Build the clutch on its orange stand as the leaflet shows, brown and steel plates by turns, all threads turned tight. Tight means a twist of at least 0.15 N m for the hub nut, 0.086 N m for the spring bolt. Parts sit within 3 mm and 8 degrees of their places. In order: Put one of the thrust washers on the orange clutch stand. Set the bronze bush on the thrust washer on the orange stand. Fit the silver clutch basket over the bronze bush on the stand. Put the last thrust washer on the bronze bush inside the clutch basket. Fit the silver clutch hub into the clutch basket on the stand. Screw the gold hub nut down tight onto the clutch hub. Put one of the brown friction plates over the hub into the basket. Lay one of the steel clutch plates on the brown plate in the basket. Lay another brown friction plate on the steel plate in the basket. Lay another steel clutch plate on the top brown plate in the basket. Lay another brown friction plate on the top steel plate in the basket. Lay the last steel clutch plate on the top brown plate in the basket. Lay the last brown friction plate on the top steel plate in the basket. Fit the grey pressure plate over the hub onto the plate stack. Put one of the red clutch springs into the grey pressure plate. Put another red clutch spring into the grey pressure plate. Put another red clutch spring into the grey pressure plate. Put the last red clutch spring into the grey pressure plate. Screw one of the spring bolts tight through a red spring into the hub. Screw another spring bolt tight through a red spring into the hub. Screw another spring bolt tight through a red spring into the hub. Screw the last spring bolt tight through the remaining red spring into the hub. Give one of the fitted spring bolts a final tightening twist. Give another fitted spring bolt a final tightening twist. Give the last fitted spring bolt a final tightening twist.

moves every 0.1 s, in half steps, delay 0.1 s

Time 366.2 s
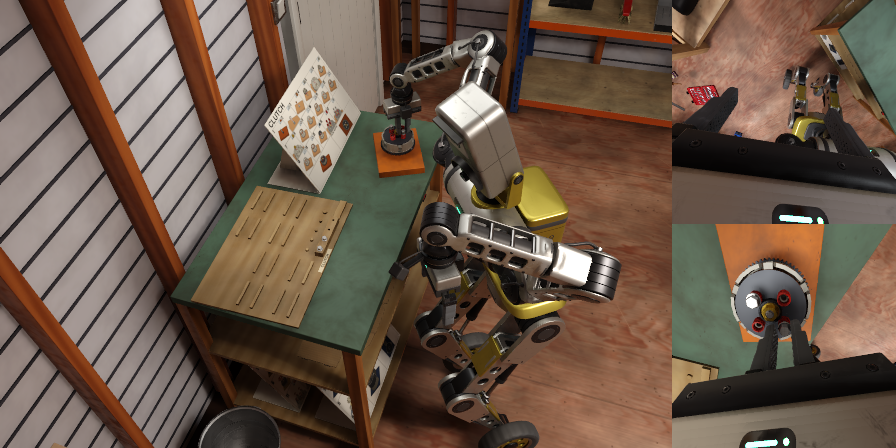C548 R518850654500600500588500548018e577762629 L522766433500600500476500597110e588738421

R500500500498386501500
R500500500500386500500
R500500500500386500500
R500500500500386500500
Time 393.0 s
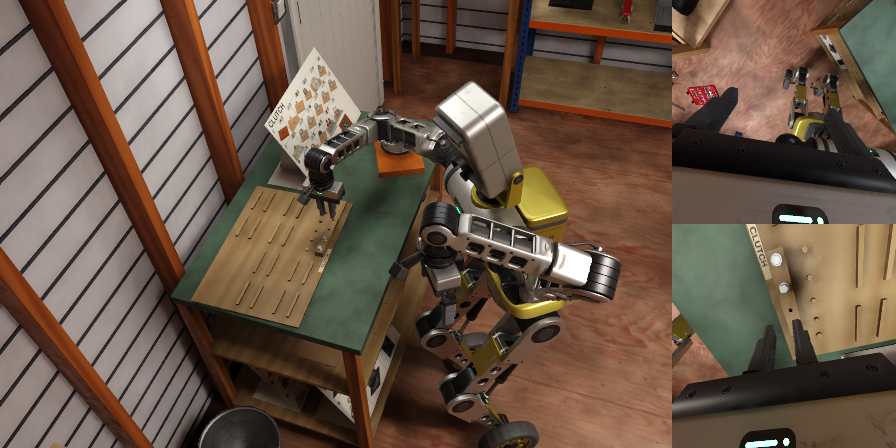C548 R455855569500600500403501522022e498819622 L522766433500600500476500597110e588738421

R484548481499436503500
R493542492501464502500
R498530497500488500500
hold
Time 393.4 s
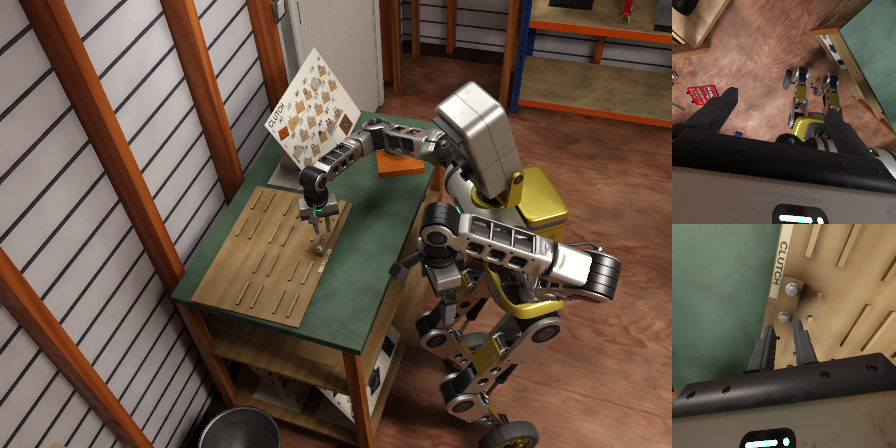C548 R452865565500600500401500484022e497822620 L522766433500600500476500597110e588738421

R502504499
hold
hold
R499512503500504500500
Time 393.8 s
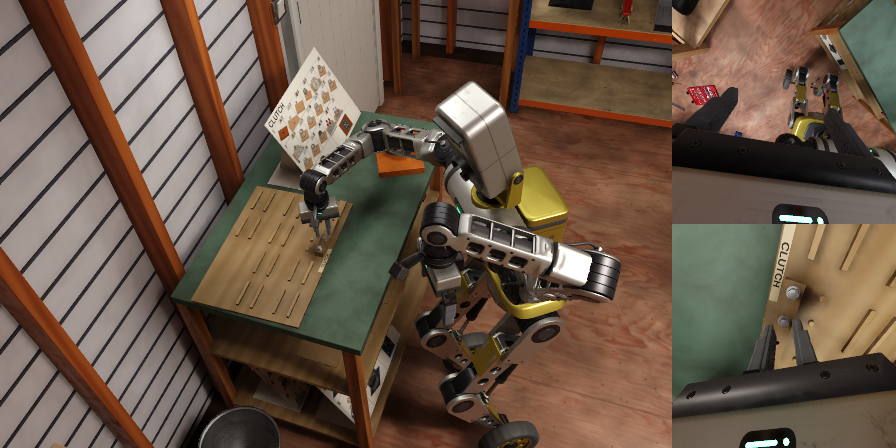C548 R452866565500600500401500484022e497822620 L522766433500600500476500597110e588738421

R499524503
R500526500500504500500
R500520500
R500510500500500500500
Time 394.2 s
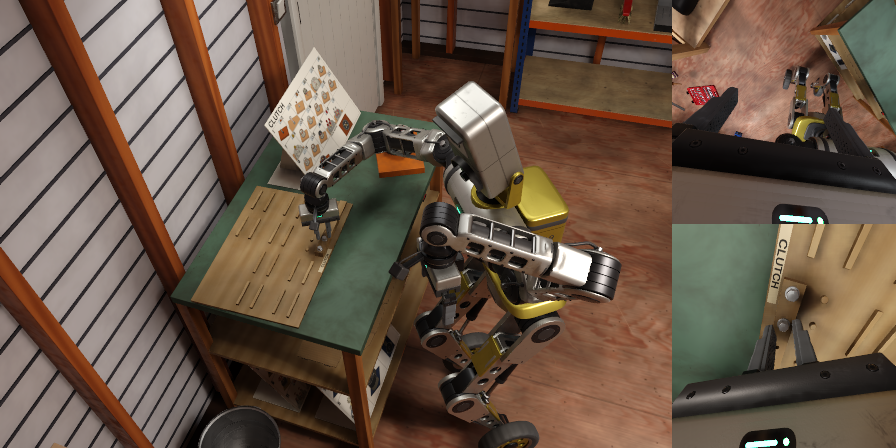C548 R452870565500600500401500487022e498823620 L522766433500600500476500597110e588738421

R500502500
hold
hold
R500500500500500500484
hold
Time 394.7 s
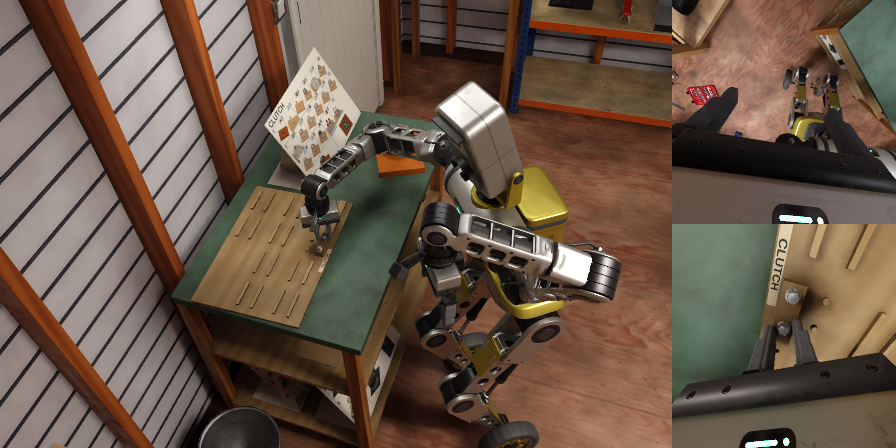C548 R452871565500600500401500486021e498824620 L522766433500600500476500597110e588738421

hold
hold
R500492500
R500476500
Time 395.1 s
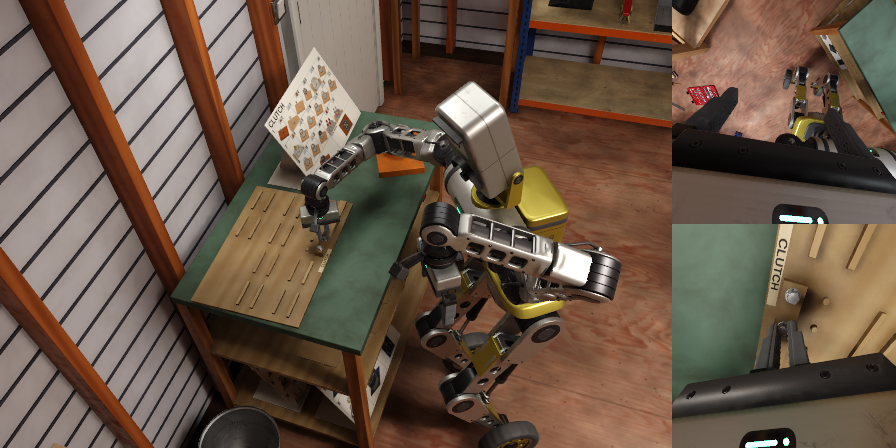C548 R452870565500600500401500486011e498823620 L522766433500600500476500597110e588738421

R502456503500498500500
R506438510500496500500
R519434528500492500500
R537444555500488500500
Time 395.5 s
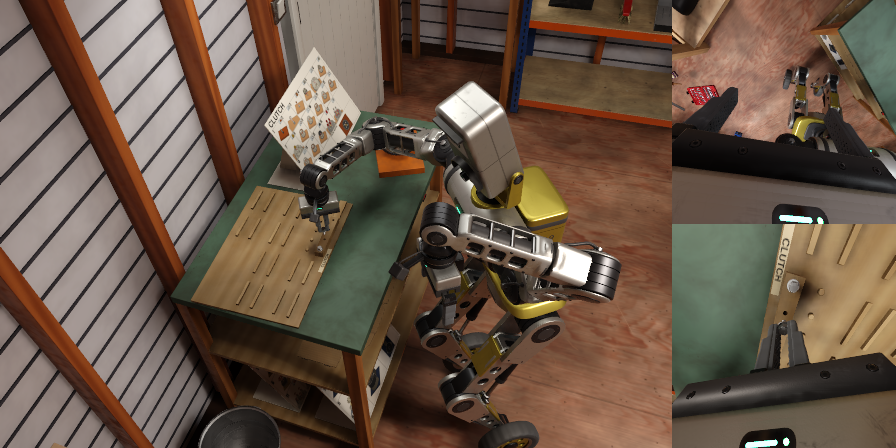C548 R454858568500600500401500483011e499819623 L522766433500600500476500597110e588738421

R550458575500484500500
R555472583499482498500
R556480585499484498500
R557482587500484500500
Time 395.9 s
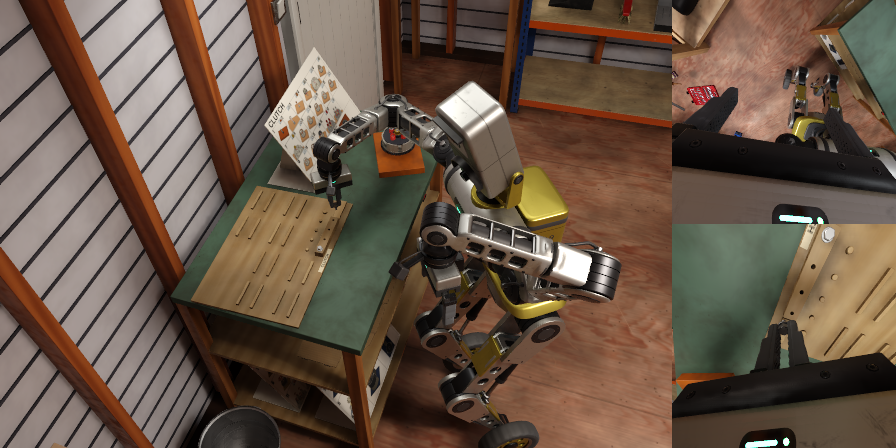C548 R466851586500600500404500471011e516807637 L522766433500600500476500597110e588738421

R557480587500484500500
R557480587500484500500
R557480587500484500500e607410509
R557480587500484500500e602424496
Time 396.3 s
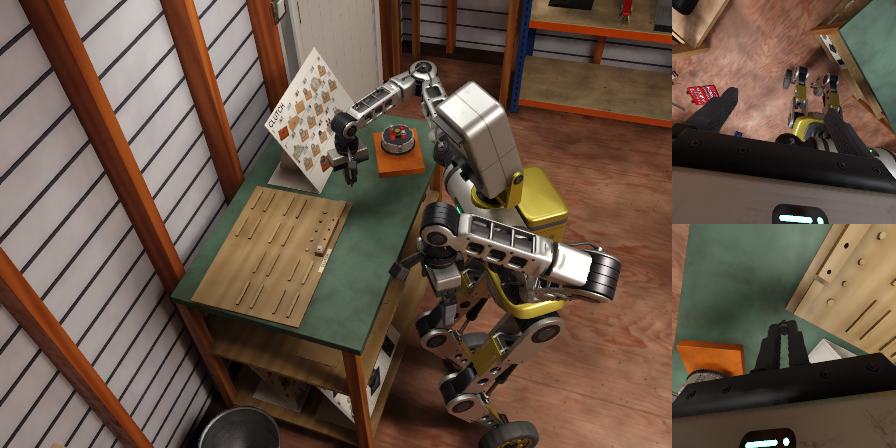C548 R478847605500600500409500459011e539786643 L522766433500600500476500597110e588738421

R556480588500484500500e597438488
R557482590500482500500e591452482
R557482587500482500500e585466479
R557480587500484500500e575476477
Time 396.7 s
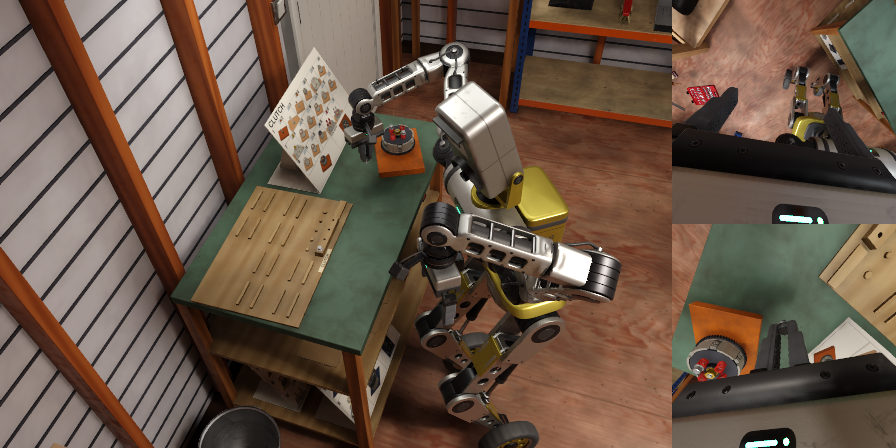C548 R491843625499600499415499447011e560775640 L522766433500600500476500597110e588738421

R557480587502484499500e566486478
R556482585502482499500
R552486578500484500500
R547490570500486500500
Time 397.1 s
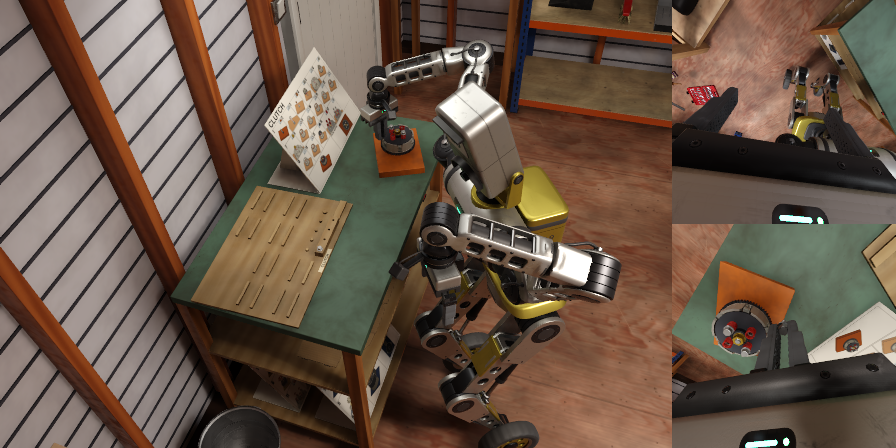C548 R503839643499600499422499438011e574773636 L522766433500600500476500597110e588738421

R539502559502488499500
R527518542502490499500
R517528525502492499500
R507528512
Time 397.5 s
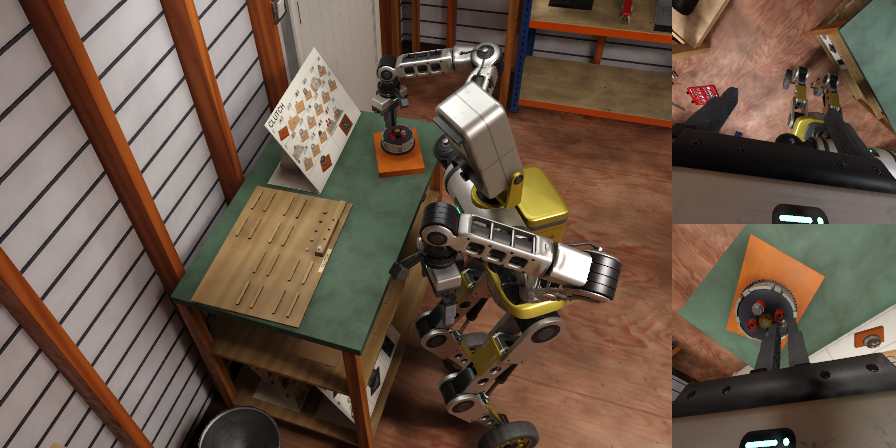C548 R509842653500600500427500432011e577774635 L522766433500600500476500597110e588738421

R502520503
hold
hold
R500500500
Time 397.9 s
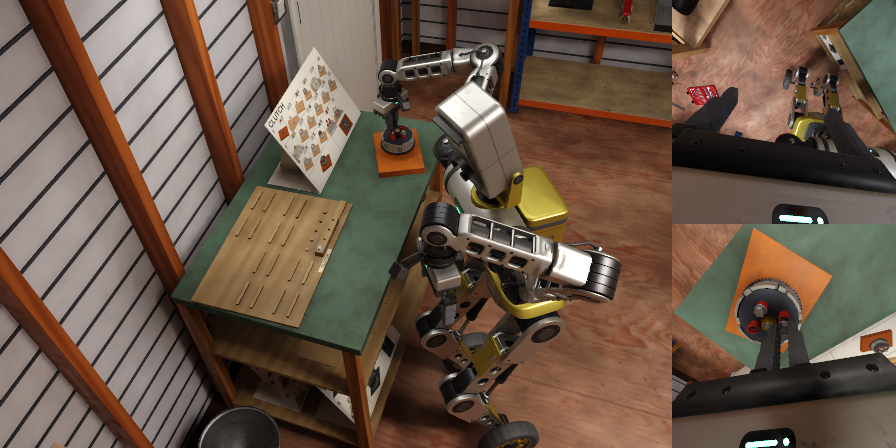C548 R509845654500600500427500431011e577775635 L522766433500600500476500597110e588738421

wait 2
R499502503
R499506503
R501510502
R500510500
R500510500
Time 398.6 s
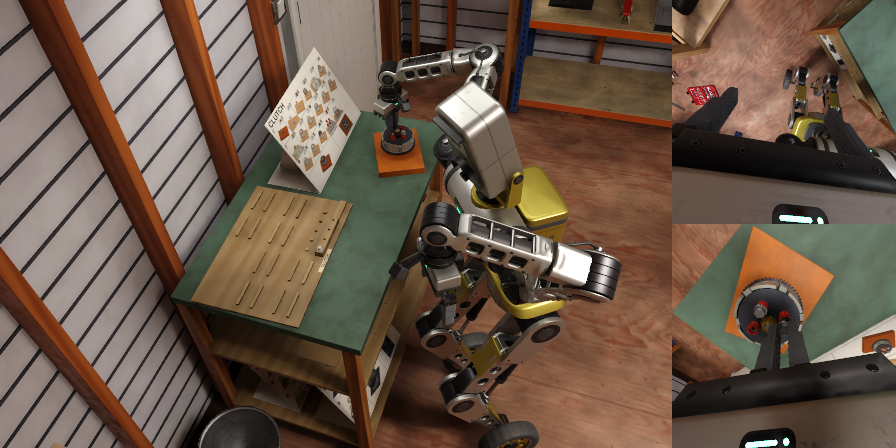C548 R509847654500600500427500431011e577775635 L522766433500600500476500597110e588738421

R500512500
R500512500
R500510500
R500510500
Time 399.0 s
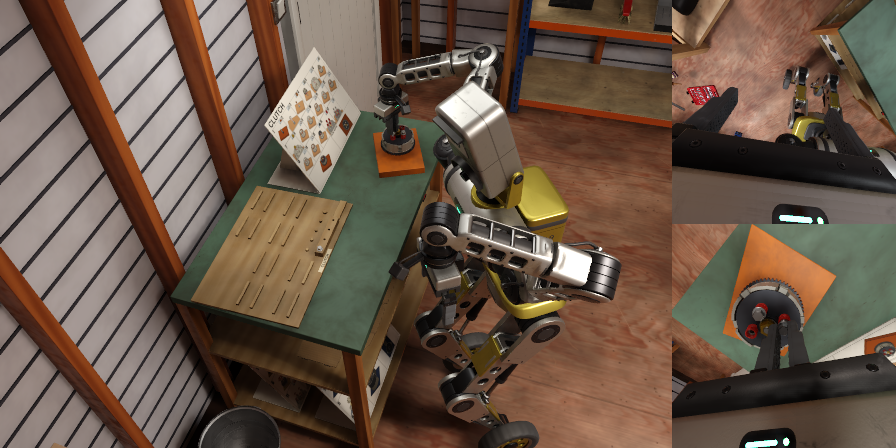C548 R509849654500600500427500431011e577776636 L522766433500600500476500597110e588738421

hold
R500500500
hold
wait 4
R500500500500550500500
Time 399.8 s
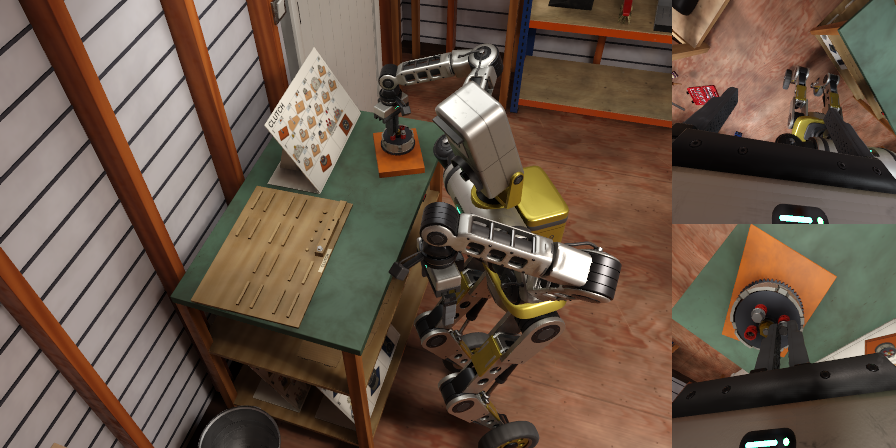C548 R509850654500600500427500431011e577776636 L522766433500600500476500597110e588738421

R500500500500598500500
R500500500500614500500
R500500500500616500500
R500500500500616500500
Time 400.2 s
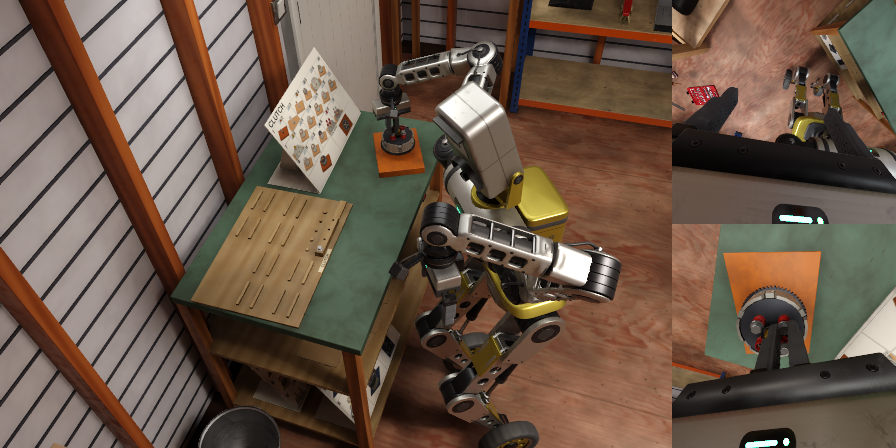C548 R509850654500600500400500494011e575771635 L522766433500600500476500597110e588738421

R500500500500616500500
R500500500499616498500
R500500500501616497500
R500500500502616499500
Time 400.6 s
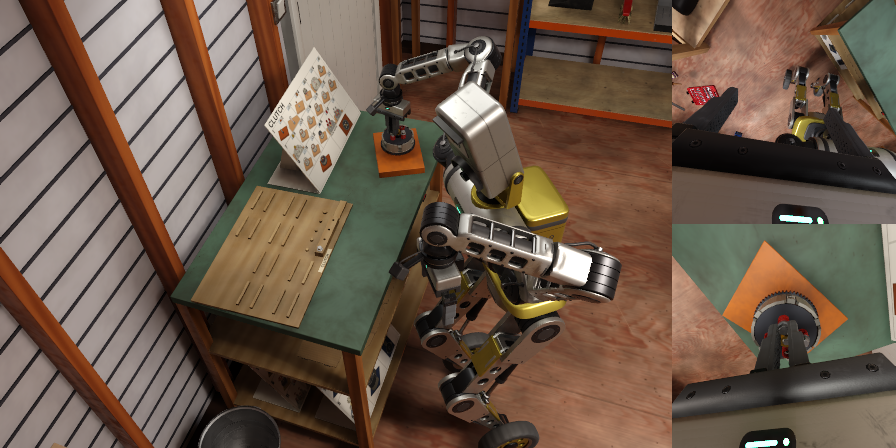C548 R510850654500600500432500573011e572766633 L522766433500600500476500597110e588738421

R500500500500616500500
R500500500500616500500
R500500500500616500500
R500500500500616500500
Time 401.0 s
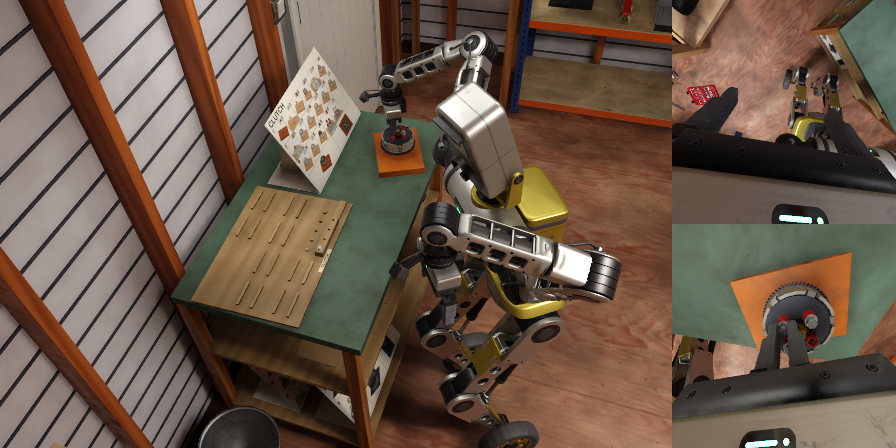C548 R510850654500600500514500599011e569760631 L522766433500600500476500597110e588738421

R500500500502618499500
R498500501502616499500
R498500501500616500500
R498500501500616500500e464466482
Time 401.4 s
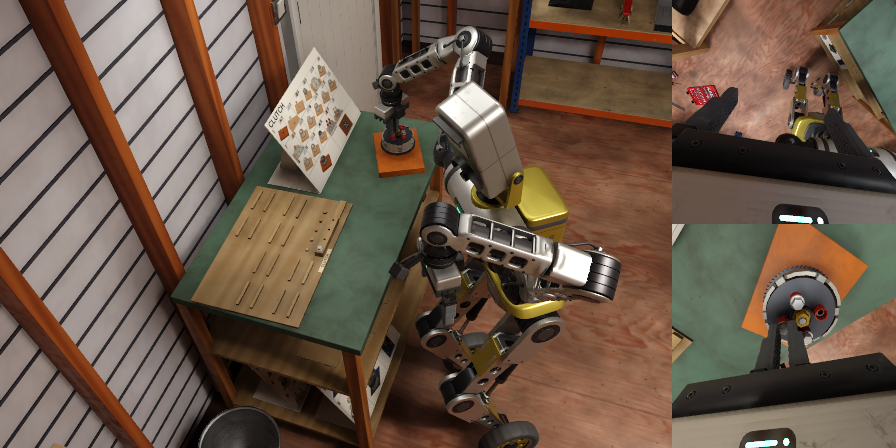C548 R510850654500600500585500552011e563754628 L522766433500600500476500597110e588738421

R498500501500616500500
R498500501502616499500
R498500501502616499500e472480488
R499500503500616500500e489492497
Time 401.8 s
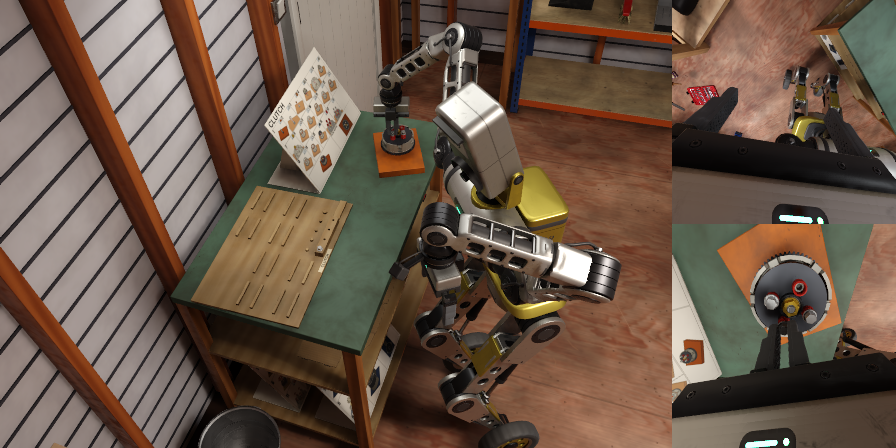C548 R510850654500600500594500466011e555748625 L522766433500600500476500597110e588738421

R499500503500616500500e498500501
R499500503500616500500e503502501
R499500503502608499500
R499500503502568499500
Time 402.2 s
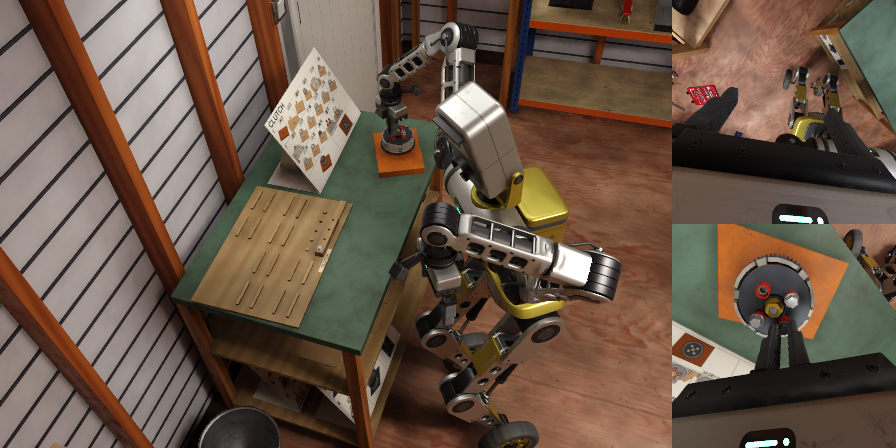C548 R509850654500600499534499406011e553747624 L522766433500600500476500597110e588738421

hold
hold
hold
R499500503501500502510
